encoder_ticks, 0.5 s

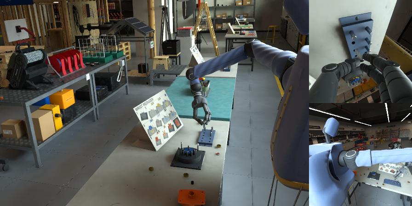R joints 107 72 -132 83 -80 46 -74, 557 -621 98, -30 57 -76, -91 7 41, 0, tips 0 -12 177, 15 14 179, -15 8 177. Torso joints 773. Base. Camera 282 1134 871, 31 -89 -33, -95 -31 -5
3264,2871,545,2997,1140,2567,1202,0,0,-12,177,15,14,179,-15,8,177,773,0,0,2048

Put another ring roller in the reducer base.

3295,2897,617,3102,1140,2542,1356,0,0,-7,175,15,7,176,-15,8,177,773,0,0,2048
